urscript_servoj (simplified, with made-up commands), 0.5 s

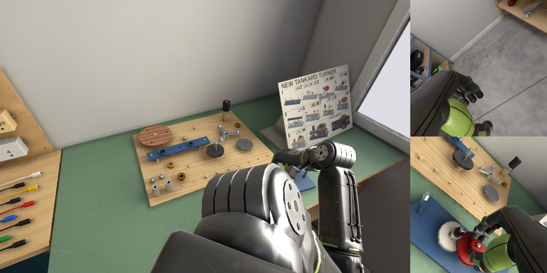R joints -37 0 102 120 63 -87 -32, -40 -564 65, -1 -4 -100, 72 -70 2, 14, tips 16 32 124, 24 60 126, 6 61 125, -10 43 56, -22 41 51. L joints -47 59 92 132 68 -109 41, 221 533 284, 1 0 -100, -71 -71 -1, 41, tips 15 -19 124, 21 -75 125, 4 -75 125, -13 -75 121, -28 -76 109. Torso joints 466. Base. Head -70 40. Camera 46 -79 595, 26 -72 -64, -94 -34 0
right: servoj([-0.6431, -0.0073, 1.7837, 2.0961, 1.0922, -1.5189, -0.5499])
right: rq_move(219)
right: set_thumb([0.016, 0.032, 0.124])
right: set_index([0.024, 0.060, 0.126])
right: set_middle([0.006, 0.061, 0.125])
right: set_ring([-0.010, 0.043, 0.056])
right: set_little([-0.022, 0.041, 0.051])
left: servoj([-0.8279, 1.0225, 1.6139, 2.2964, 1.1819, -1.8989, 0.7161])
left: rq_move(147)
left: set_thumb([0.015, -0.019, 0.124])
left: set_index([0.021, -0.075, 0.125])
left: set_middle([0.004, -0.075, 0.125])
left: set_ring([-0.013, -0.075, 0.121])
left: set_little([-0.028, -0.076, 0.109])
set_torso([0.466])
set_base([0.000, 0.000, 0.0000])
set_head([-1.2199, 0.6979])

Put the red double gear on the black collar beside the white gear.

right: servoj([-0.6216, -0.0104, 1.7854, 2.0887, 1.0767, -1.5219, -0.5682])
right: rq_move(255)
right: set_thumb([0.017, 0.047, 0.119])
right: set_index([0.023, 0.054, 0.123])
right: set_middle([0.006, 0.053, 0.122])
right: set_little([-0.021, 0.041, 0.051])
left: servoj([-0.8281, 1.0219, 1.6132, 2.2978, 1.1815, -1.8985, 0.7169])
left: rq_move(148)
left: set_ring([-0.012, -0.075, 0.121])
left: set_little([-0.028, -0.077, 0.109])
